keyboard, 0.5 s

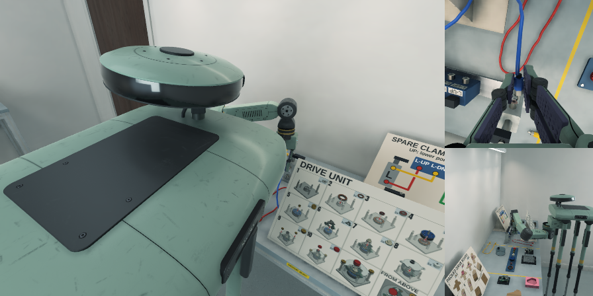R 268 555 712, 9 98 -16, -90 15 42, 13. Base. Camera 681, 1 55 84, 100 -2 0

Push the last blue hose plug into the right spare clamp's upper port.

> d113 r20 s77 k5 e23 l6 x7
